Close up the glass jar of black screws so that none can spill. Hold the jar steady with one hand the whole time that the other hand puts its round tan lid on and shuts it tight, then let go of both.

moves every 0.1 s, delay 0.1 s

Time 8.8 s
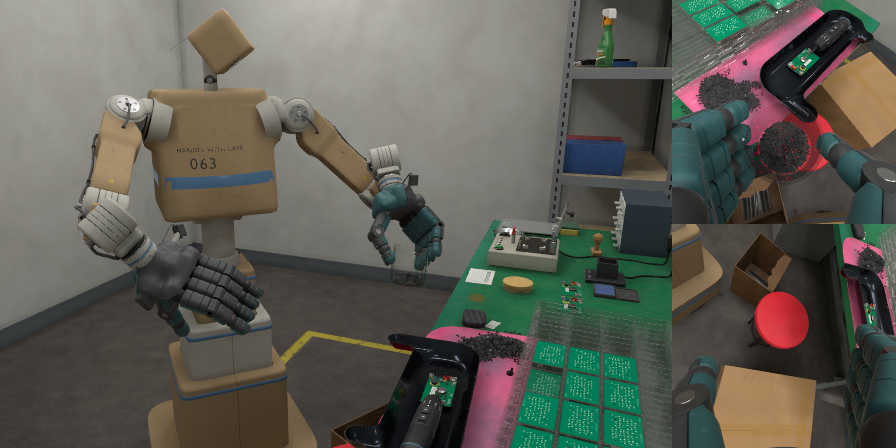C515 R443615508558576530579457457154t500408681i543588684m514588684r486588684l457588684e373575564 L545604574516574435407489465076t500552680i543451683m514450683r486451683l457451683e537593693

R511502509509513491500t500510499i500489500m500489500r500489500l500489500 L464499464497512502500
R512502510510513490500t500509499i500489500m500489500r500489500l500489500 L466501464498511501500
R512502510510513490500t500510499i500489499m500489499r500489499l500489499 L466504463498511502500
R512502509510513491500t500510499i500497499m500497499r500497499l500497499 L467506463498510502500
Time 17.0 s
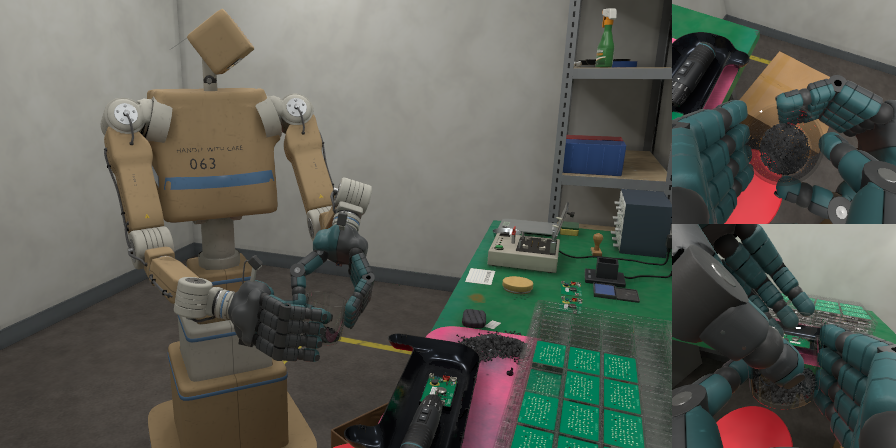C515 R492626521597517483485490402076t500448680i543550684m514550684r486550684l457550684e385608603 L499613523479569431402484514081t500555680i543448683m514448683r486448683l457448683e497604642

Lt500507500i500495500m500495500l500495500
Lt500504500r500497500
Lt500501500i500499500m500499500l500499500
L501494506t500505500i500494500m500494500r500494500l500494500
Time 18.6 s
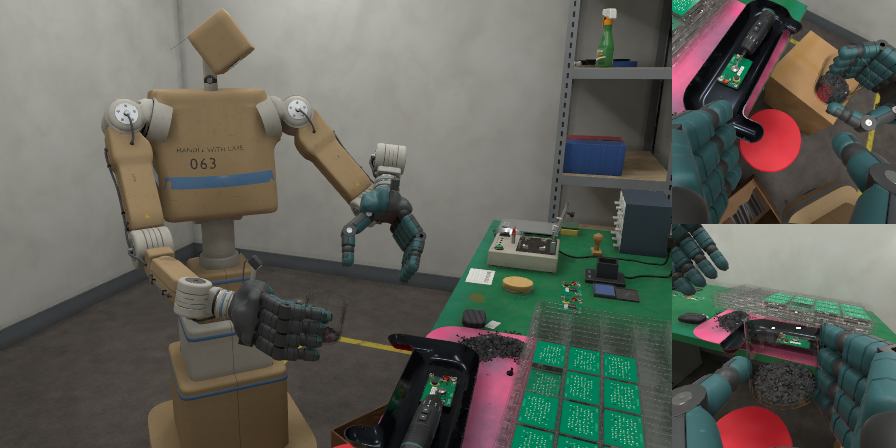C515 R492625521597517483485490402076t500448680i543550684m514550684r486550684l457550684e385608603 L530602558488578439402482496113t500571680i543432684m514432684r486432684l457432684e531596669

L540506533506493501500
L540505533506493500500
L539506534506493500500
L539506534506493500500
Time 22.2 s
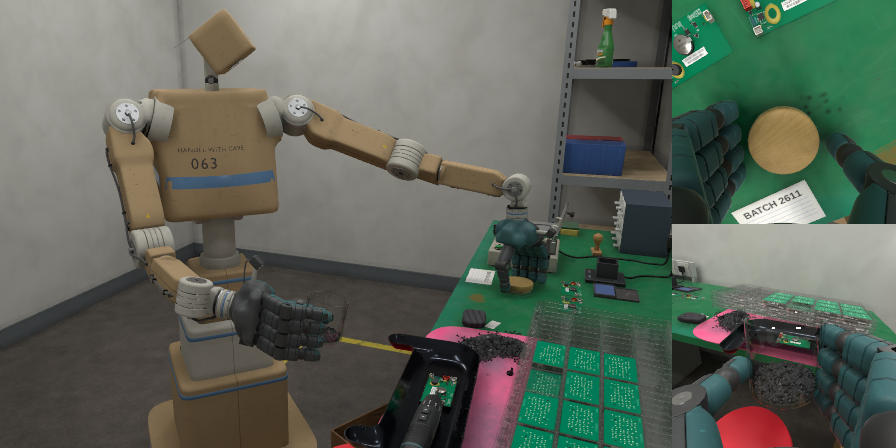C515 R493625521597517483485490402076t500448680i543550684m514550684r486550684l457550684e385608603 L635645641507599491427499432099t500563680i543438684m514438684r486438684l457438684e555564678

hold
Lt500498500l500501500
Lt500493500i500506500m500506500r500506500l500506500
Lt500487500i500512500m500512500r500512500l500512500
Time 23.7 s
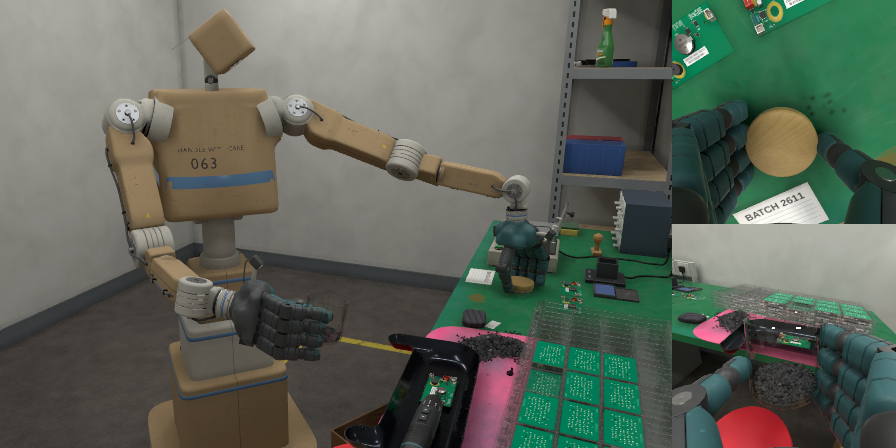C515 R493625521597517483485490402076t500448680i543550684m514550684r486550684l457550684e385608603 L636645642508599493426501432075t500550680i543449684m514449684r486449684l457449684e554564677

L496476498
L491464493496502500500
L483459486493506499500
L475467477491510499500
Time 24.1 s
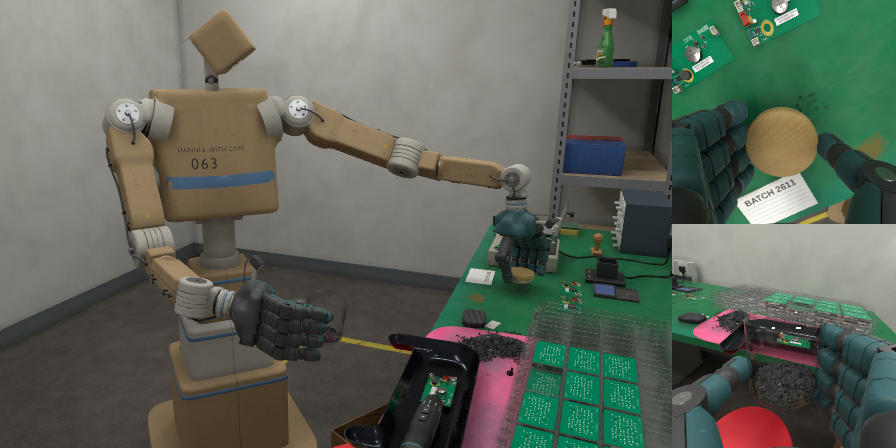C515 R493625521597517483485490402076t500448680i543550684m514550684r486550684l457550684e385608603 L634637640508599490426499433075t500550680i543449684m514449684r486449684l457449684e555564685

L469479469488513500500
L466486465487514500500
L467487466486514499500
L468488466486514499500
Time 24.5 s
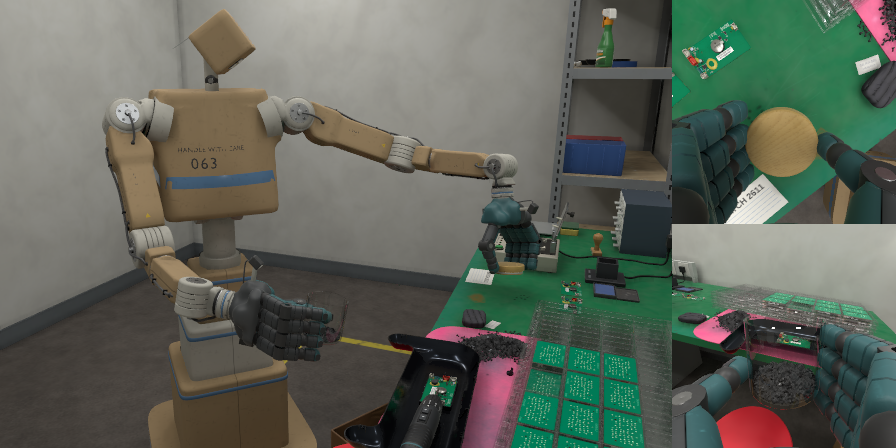C515 R493625521597517483485490402076t500448680i543550684m514550684r486550684l457550684e385608603 L620626625507596472413492451075t500550680i543449684m514449684r486449684l457449684e555563699

L469487467486514499500
L469487466486514499500
L469488466486514499500
L468488466486514499500
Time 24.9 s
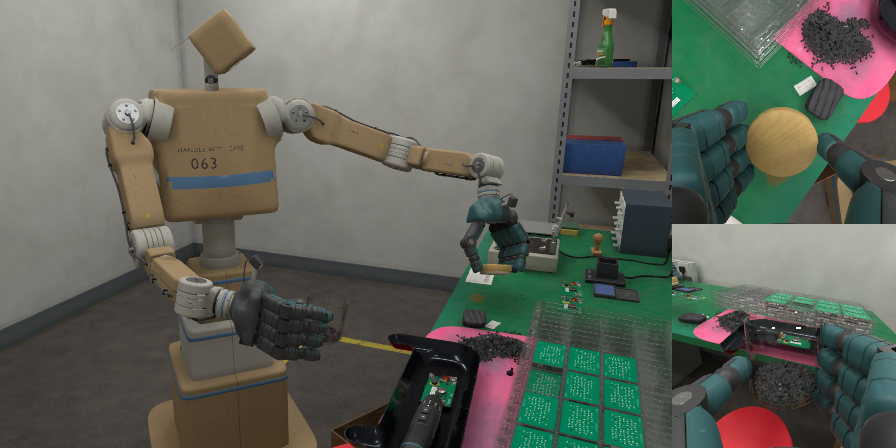C515 R493625521597517483485490402076t500448680i543550684m514550684r486550684l457550684e385608603 L606622609501588453405486473075t500550680i543449684m514449684r486449684l457449684e553564705

L469488467487514499500
L468488466487514499500
L466487464487514499500
L465487463489513499500
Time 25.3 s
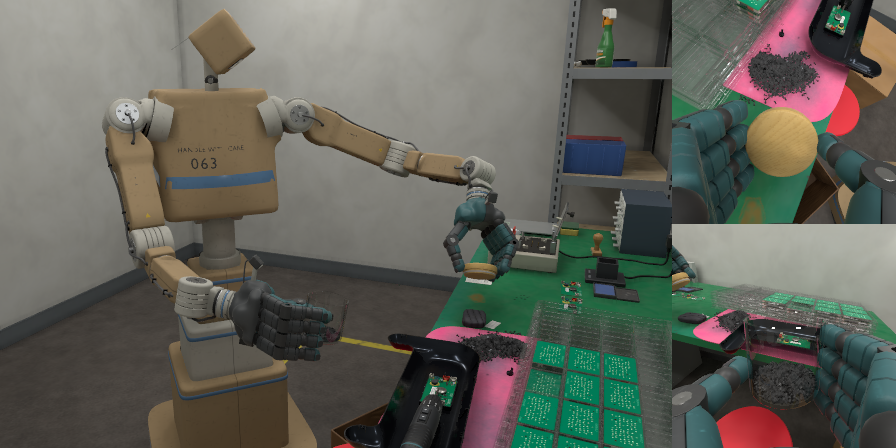C515 R493625521597517483485490402076t500448680i543550684m514550684r486550684l457550684e385608603 L592617594490578438401485497075t500550680i543449684m514449684r486449684l457449684e552568705

L463486463491512499500
L461486464494510499500
L461486465496509499500
L460486465499507499500
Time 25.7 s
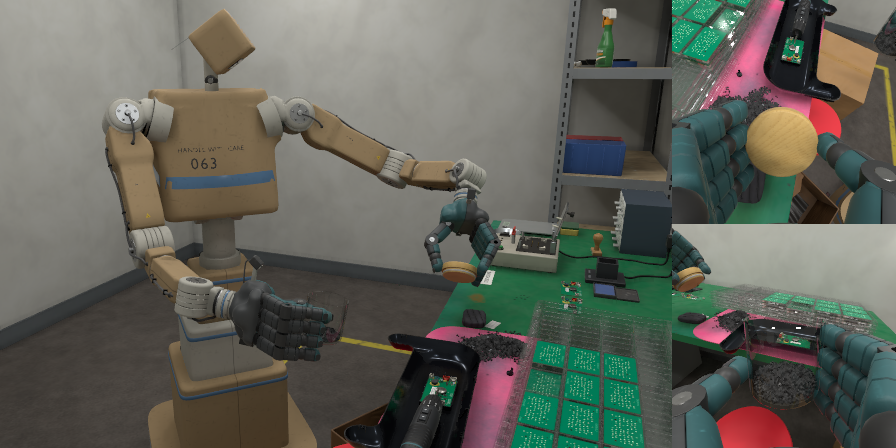C515 R493625521597517483485490402076t500448680i543550684m514550684r486550684l457550684e385608603 L578613579481571432402487514075t500550680i543449684m514449684r486449684l457449684e550575697

L459486466501506499500
L458485467503504499500
L457485468505503500500
L456485469507502500500
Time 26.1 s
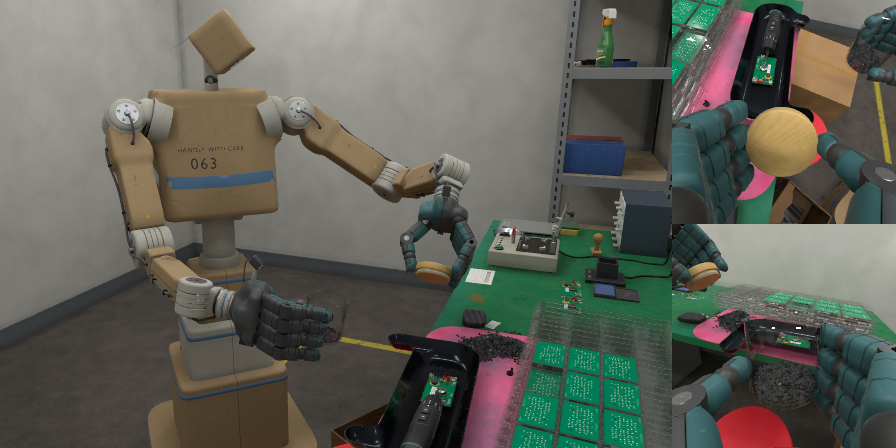C515 R493625521597517483485490402076t500448680i543550684m514550684r486550684l457550684e385608603 L558607562476573436403488523075t500550680i543449684m514449684r486449684l457449684e546582682

L455485469508501499500
L455485470510500499500
L455485470512499499500
L455485470512499499500
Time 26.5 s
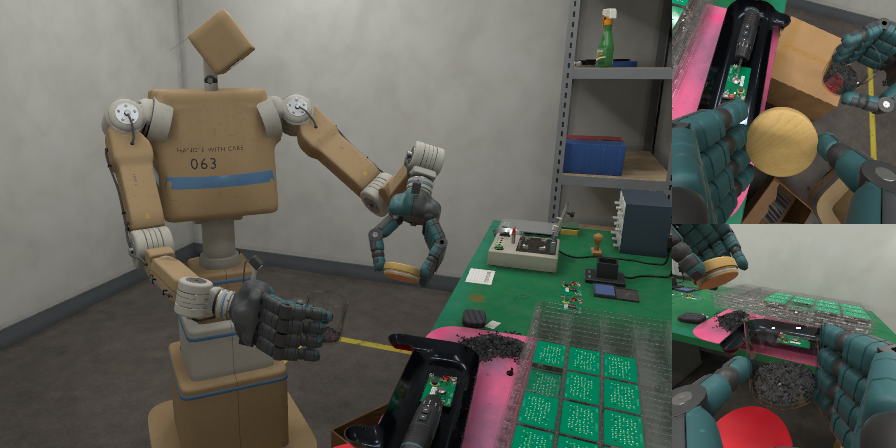C515 R492625521597517483485490402076t500448680i543550684m514550684r486550684l457550684e385608603 L538601549476581447403486521075t500550680i543449684m514449684r486449684l457449684e536586659

L454486471512499499500
L454486472512499499500
L456486472512499499500
L460490473512499499500
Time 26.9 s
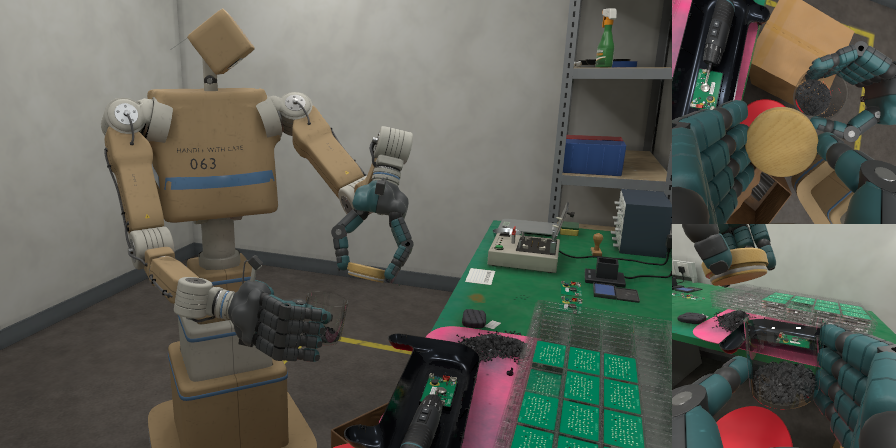C515 R492626521597517483485490402076t500448680i543550684m514550684r486550684l457550684e385608603 L518596536479590463403484516075t500550680i543449684m514449684r486449684l457449684e520583633

L465496475511500498500
L471503479510501498500
L478507483508501499500
L487510490505501499500
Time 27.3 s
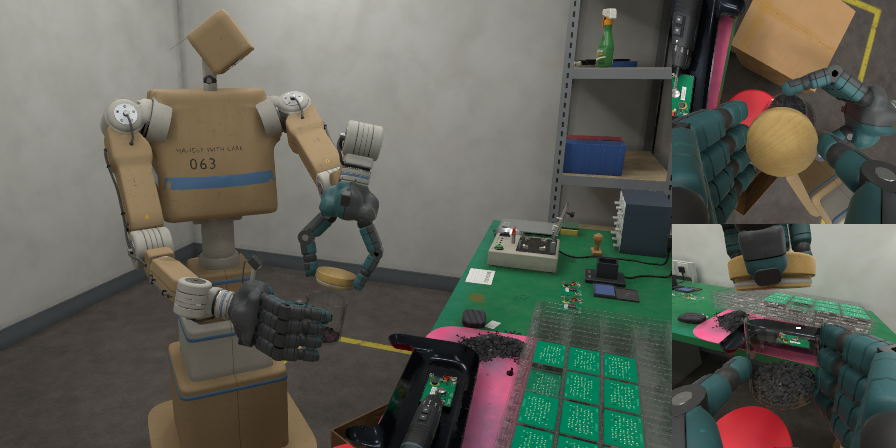C515 R492625521597517483485490402076t500448680i543550684m514550684r486550684l457550684e385608603 L503596525481596479402483513075t500550680i543449684m514449684r486449684l457449684e505571614

L494511497
L498507501
hold
hold
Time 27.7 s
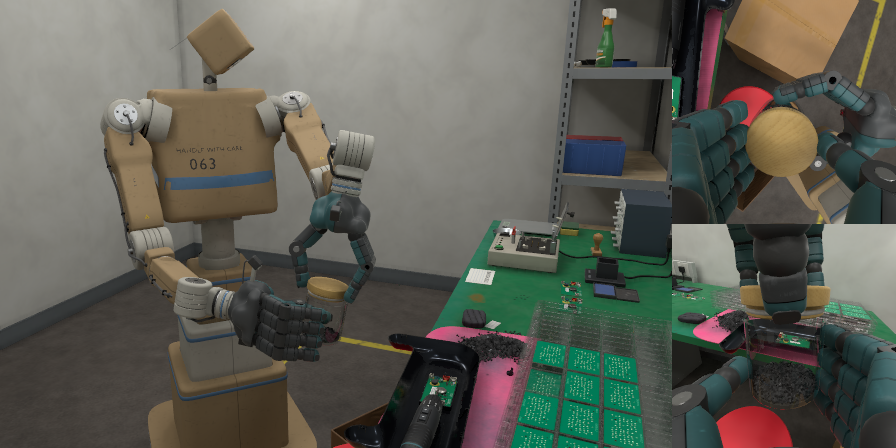C515 R492625521597517483485490402076t500448680i543550684m514550684r486550684l457550684e385609603 L500600523481597483402484514075t500550680i543449684m514449684r486449684l457449684e500568611

hold
L502500502
L503501502
L502501502
hold
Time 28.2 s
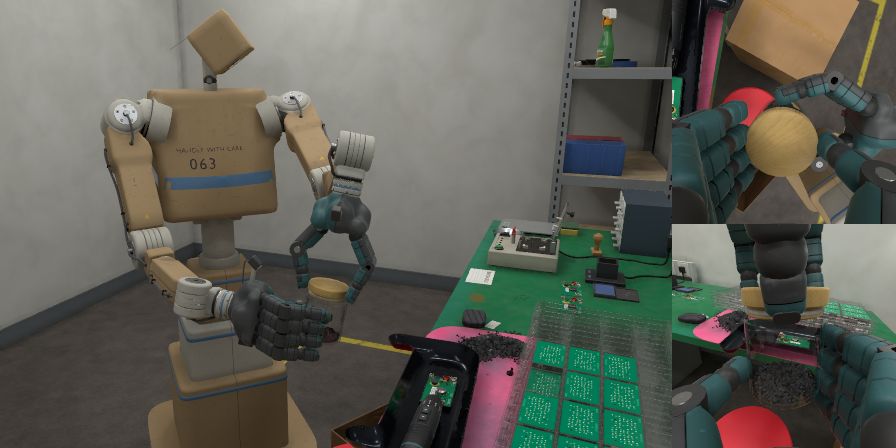C515 R492625521597517483485490402076t500448680i543550684m514550684r486550684l457550684e385608603 L501601523481597482402484514075t500550680i543449684m514449684r486449684l457449684e501569611

hold
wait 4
L500498503
hold
hold
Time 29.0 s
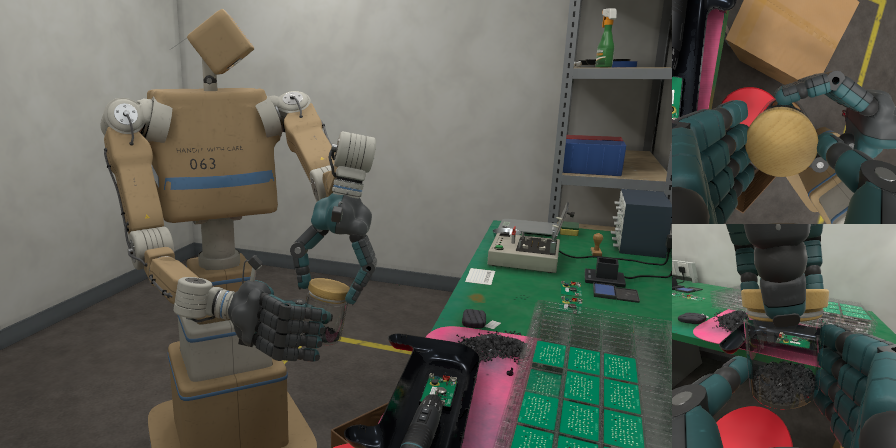C515 R492625521597517483485490402076t500448680i543550684m514550684r486550684l457550684e385608603 L501601523481597482402484514075t500550680i543449684m514449684r486449684l457449684e501569611

hold
L499501501
L499503501
L499504501
L499504502
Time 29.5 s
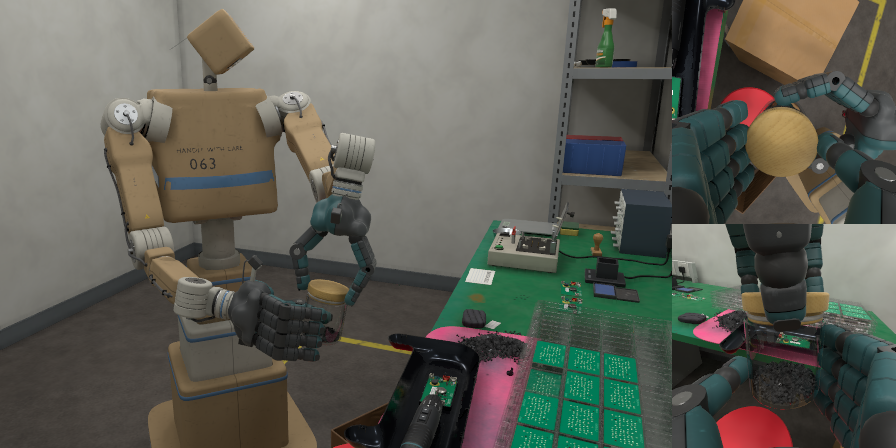C515 R492625521597517483485490402076t500448680i543550684m514550684r486550684l457550684e385608603 L500602523481597482402484514075t500550680i543449684m514449684r486449684l457449684e500569611

hold
hold
hold
hold
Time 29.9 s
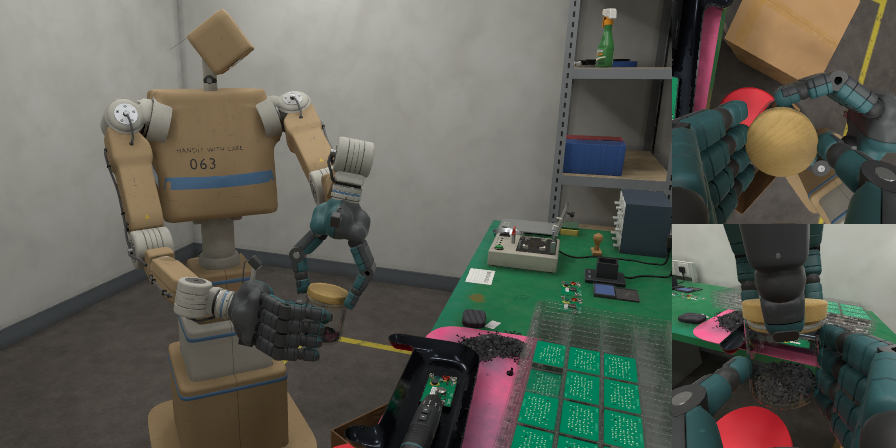C515 R492625521597517483485490402076t500448680i543550684m514550684r486550684l457550684e385608603 L500604523481597482402484514075t500550680i543449684m514449684r486449684l457449684e500570612

R500497502 L500501501
R500496502 L499503501
R501494502 L499503502
R502491502 L499503502
R503490502 L499504502
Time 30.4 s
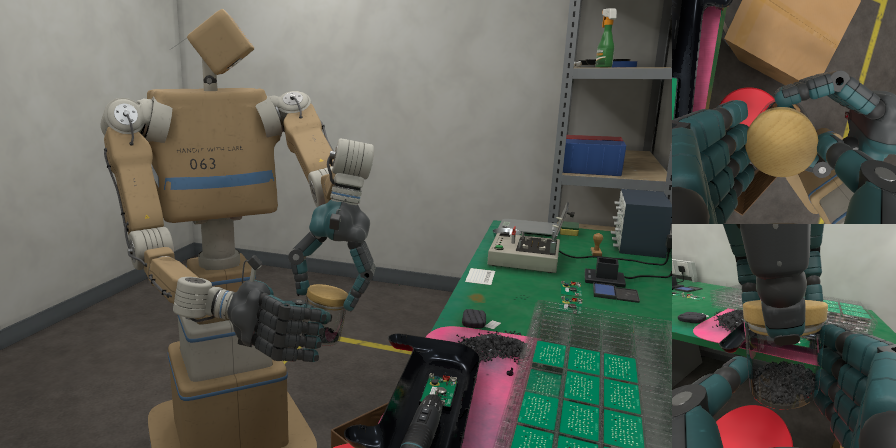C515 R492626521597517483485490402076t500448680i543550684m514550684r486550684l457550684e385609603 L500604522481597482402484514075t500550680i543449684m514449684r486449684l457449684e500571612

R503489502 L499506502
hold
hold
R502492503 L499504503
R502494503 L500501503
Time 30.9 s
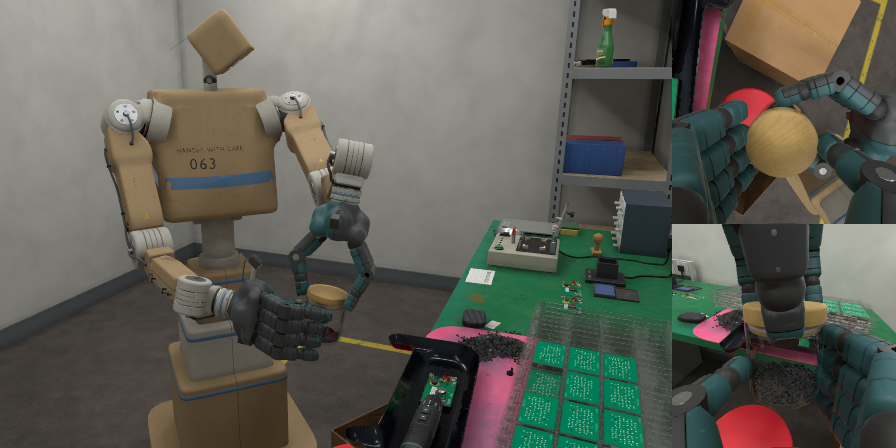C515 R492625521597518483484491402076t500448680i543550684m514550684r486551684l457550684e385609603 L500604522481597482402484514075t500550680i543449683m514449683r486449683l457449683e500571612

R502496502 L500500502
R501497501 L500499502
R500498502 L499499502
R500499502 L499498502
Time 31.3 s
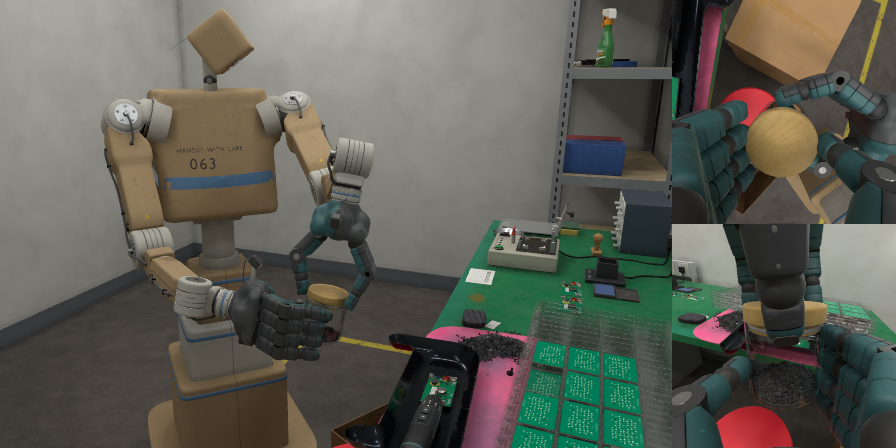C515 R492625521597517483485490402076t500448680i543550684m514550684r486550684l457550684e385608603 L500604522482597482402484513075t500550680i543449683m514449684r486449683l457449683e500570612

hold
L500497502
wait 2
Lt500484498i500508499m500508499r500508499l500508499
Lt500499500i500499500m500499500r500499500l500499500
Lt500501500
Lt500501500i500499500m500498500r500499500l500499500
Lt500502500i500498500m500498500r500498500l500499500
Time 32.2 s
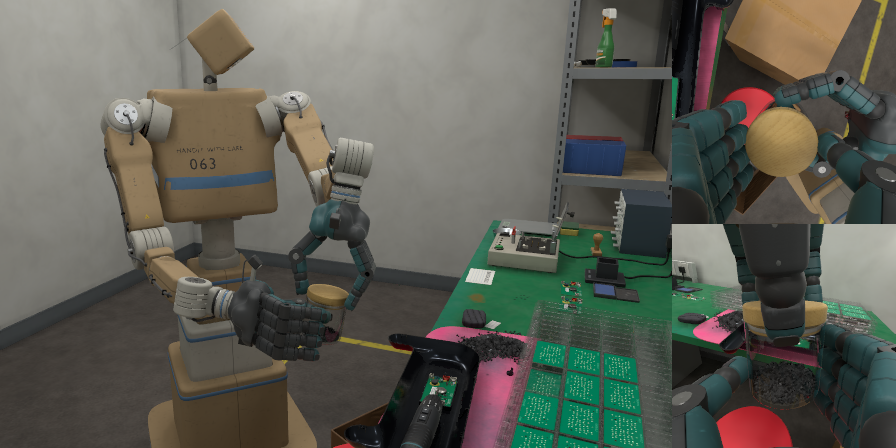C515 R492625521597517483485490402076t500448680i543550684m514550684r486550684l457550684e385608603 L500604522482597482402484514078t500552680i543447683m514447683r486447683l457447683e500570612

Lt500502500i500498500m500497500r500498500l500498500
Lt500509500i500494500m500493500r500494500l500495500
Lt500509500i500497500m500493500r500495500l500497500
Lt500507500i500498500m500495500r500498500l500498500
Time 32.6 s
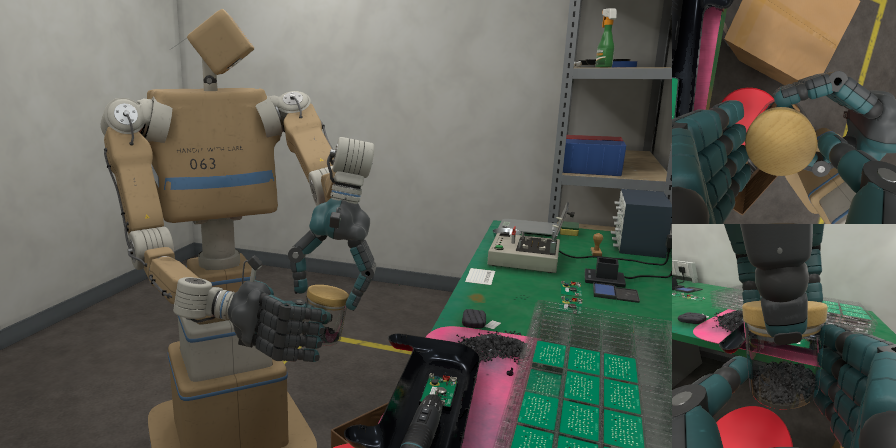C515 R492626521597517483485490402076t500448680i543550684m514550684r486550684l457550684e385608603 L500604522481597482402484514086t500556680i543444684m514444684r486444684l457444684e500570612

Lt500503500m500499500
L500500502498500500500t500505500i500497500m500497500r500497500l500497500
L500502503496499501500
L500504503492498501500
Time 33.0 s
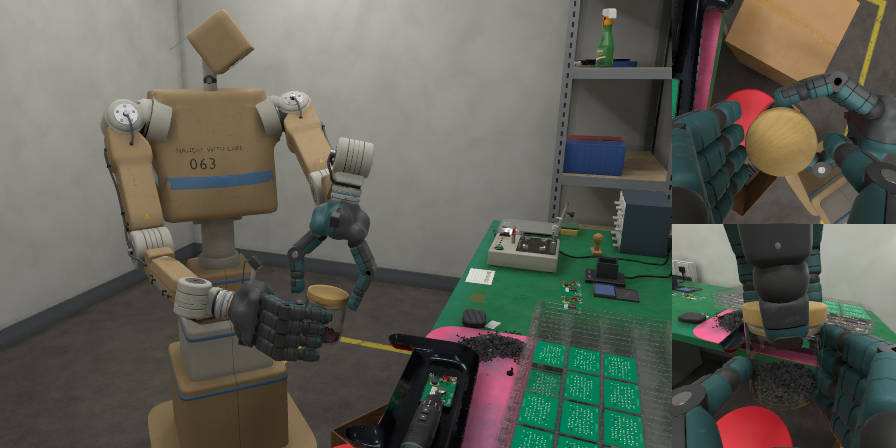C515 R492626521597517483485490402076t500448680i543550684m514550684r486550684l457550684e385608603 L500604522481596480402484514094t500561680i543441684m514441684r486441684l457441684e500571612

L500506503488498502500
L499507504486498502500
L499508504485497502500
L499508503484497503500
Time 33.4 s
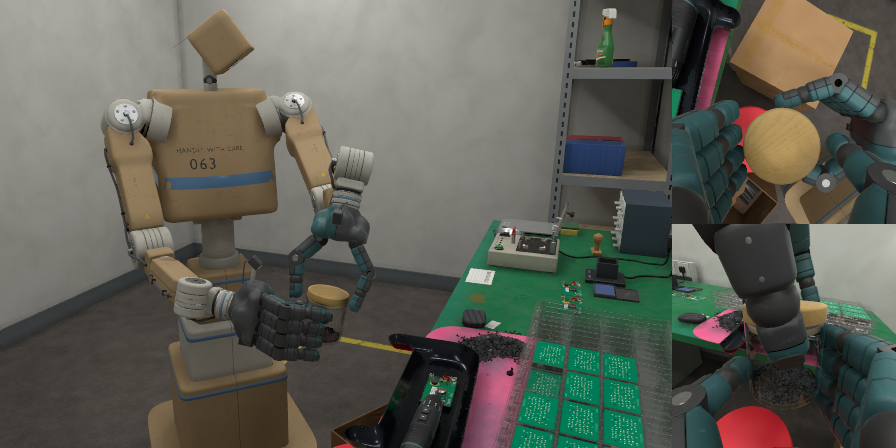C515 R492625521597517483485490402076t500448680i543550684m514550684r486550684l457550684e385608603 L500607523480590462402484514098t500564680i543440684m514440684r486440684l457440684e501583620

L499509503484497503500
L500509503484497502500
L499508503485498502500
L499506503487498502500
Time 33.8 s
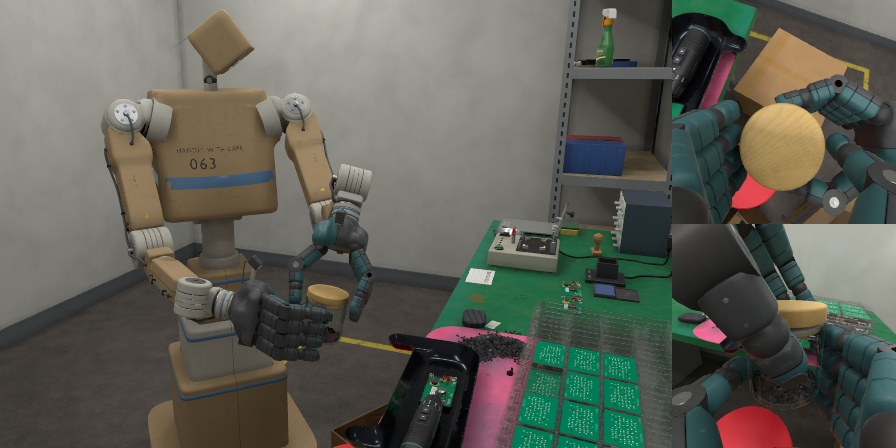C515 R492625521597517483485490402076t500448680i543550684m514550684r486550684l457550684e385608603 L499611523479578441402484513098t500564680i543440684m514440684r486440684l457440684e499597633

L499505502490498502500
L500503502494499501500
hold
hold
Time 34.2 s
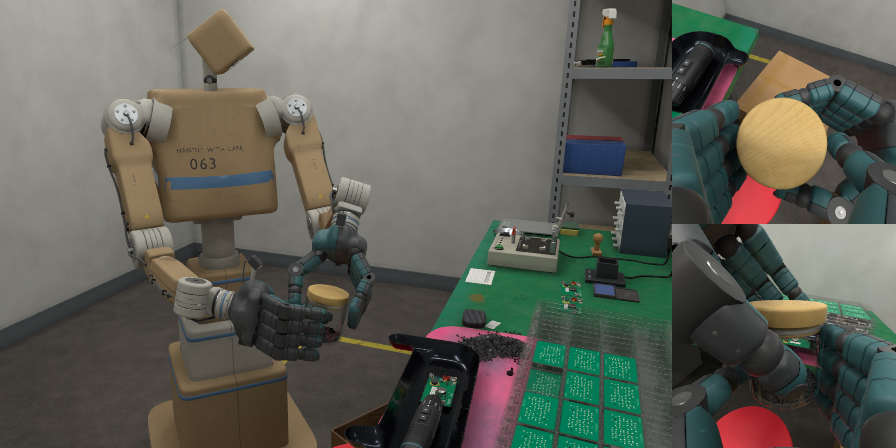C515 R492625521597517483485490402076t500448680i543550684m514550684r486550684l457550684e385608603 L499613523479570431402484514098t500564680i543440684m514440684r486440684l457440684e496604642

Lt500496500i500503500m500503500r500503500l500503500
Lt500491500i500508500m500508500r500508500l500508500
Lt500487500i500512500m500512500r500512500l500512500
Lt500487500i500512500m500512500r500512500l500512500
Lt500487500i500512500m500512500r500512500l500512500
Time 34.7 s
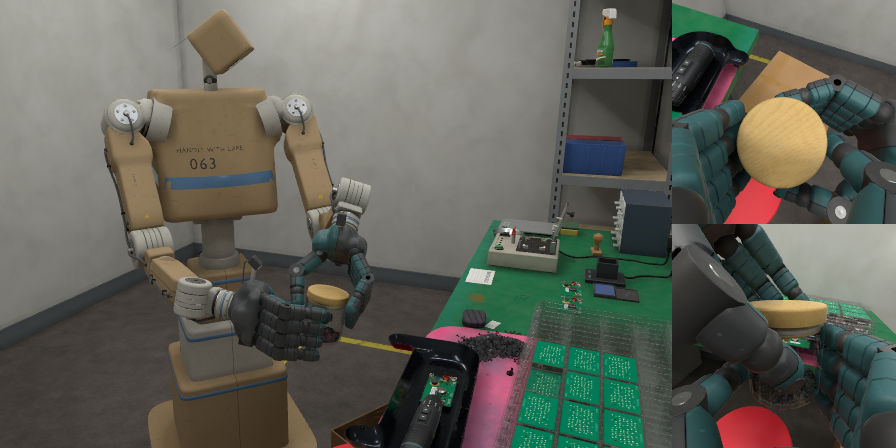C515 R492625521597517483485490402076t500448680i543550684m514550684r486550684l457550684e385608603 L499613523479570432402484514082t500556680i543448684m514448684r486448684l457448684e496604642

Lt500494500i500501500m500501500r500501500l500501500
Lt500482498i500505499m500505499r500505499l500505499
Lt500470494i500510498m500509498r500509498l500510498
Lt500469494m500511498r500511498
Lt500468493i500515498m500516498r500516498l500515498
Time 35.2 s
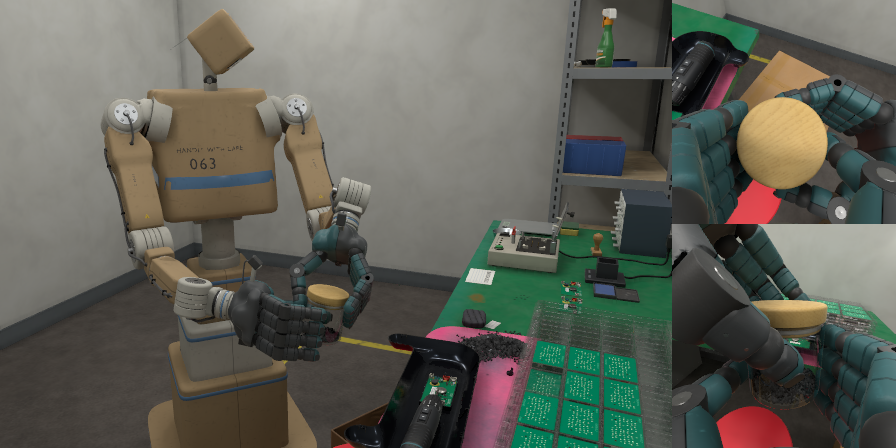C515 R492625521597517483485490402076t500448680i543550684m514550684r486550684l457550684e385608603 L499614523479570432402484513076t500552680i543450683m514450683r486450683l457450683e496604642

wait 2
Rt500516498i500492499m500492499r500492499l500492499 Lt500469494
Rt500501500i500501500m500501500r500501500l500501500
Rt500499500
Rt500499500i500502500m500502500r500502500l500502500
Rt500499500i500502500m500502500r500502500l500502500
Rt500498500i500503500m500503500r500503500l500503500
Rt500492500i500506500m500507500r500507500l500506500
Rt500492500m500505500r500505500
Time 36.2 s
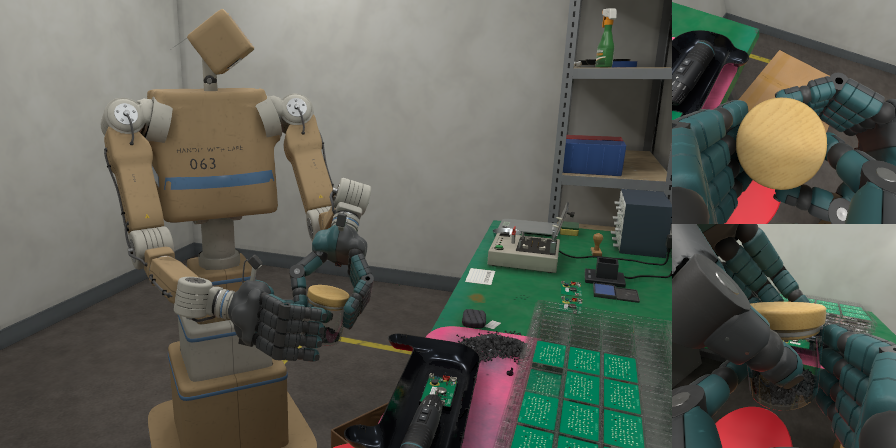C515 R492625521597516483485490402083t500445680i543553684m514553684r486553684l457553684e385608603 L499614523479570432402484513076t500551680i543450683m514450683r486450683l457450683e496604642

hold
Rt500497500
R495498503t500496500i500504500m500504500r500504500l500504500
R486496504t500491500i500510500m500510500r500510500l500510500
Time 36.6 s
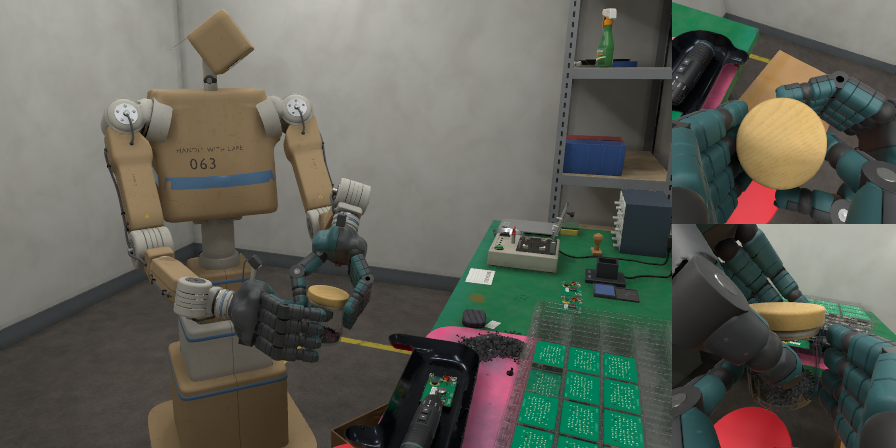C515 R492625521597516483485490402094t500438680i543558684m514558684r486558684l457558684e385608603 L499614523479570432402484513076t500551680i543450683m514450683r486450683l457450683e496604642

R473494506t500489500i500512500m500512500r500512500l500512500
R460492508
R453491509t500494500 L504496506499499500500
R452490509 L510494513500497500500
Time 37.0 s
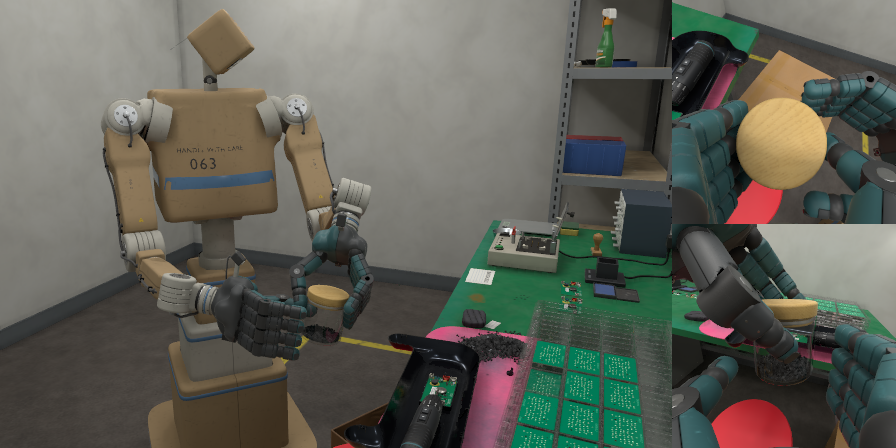C515 R481623523597517483484490402113t500430680i543569684m514569684r486569684l457569684e377612607 L499614523479570432402484514076t500551680i543450683m514450683r486450683l457450683e496604642

R459491508 L520492524501494500500
R469493507 L528489533501492499500
R482495505 L533488539501491499500
L534487541501490499500
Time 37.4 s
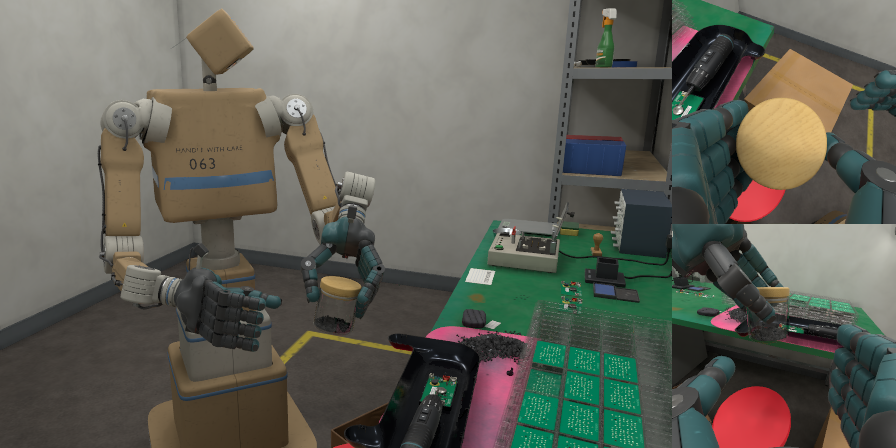C515 R462620526597517483484490402117t500427680i543570684m514570684r486570684l457570684e362616612 L507611532485571431401484505076t500551680i543450683m514450683r486450683l457450683e501606649

L534488541501490499500
L534488540502490500500
L535489540502490500500
R499498501 L535490540502490499500
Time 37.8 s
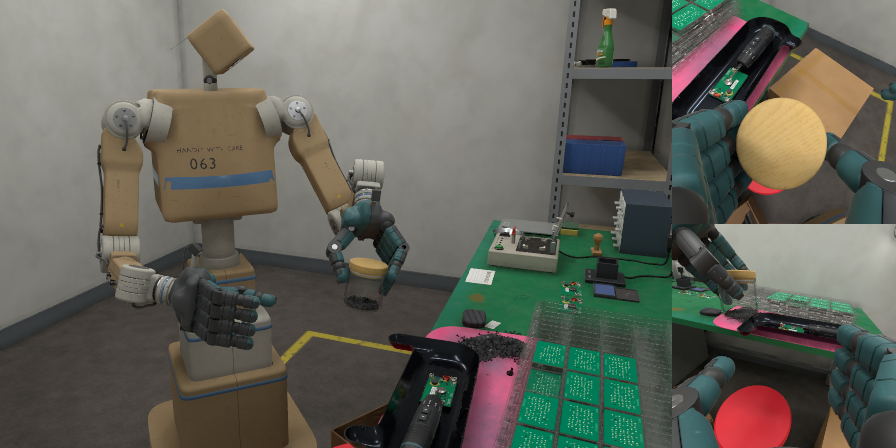C515 R461620526597517483485490402117t500427680i543570684m514570684r486570684l457570684e361616612 L522606550497572431402485490076t500551680i543450683m514450683r486450683l457450683e514606664

L536493541502489499500
L536495540502488499500
L537498540502488498500
R501499501 L536500539502488498500
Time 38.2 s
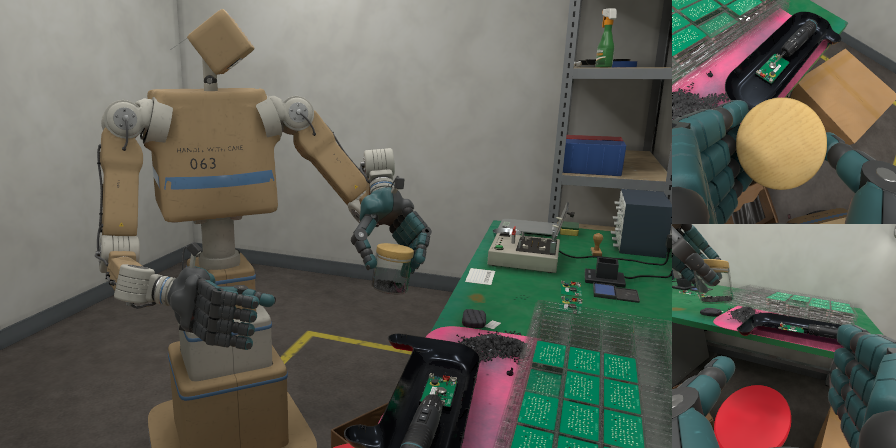C515 R460620526597517484485490402117t500427680i543570684m514570684r486570684l457570684e360616612 L538604567509574433405487473076t500551680i543450683m514450683r486450683l457450683e530599682

L537502538502487499500
L537504538502487499500
L537506538502486498500
L536508537502486498500
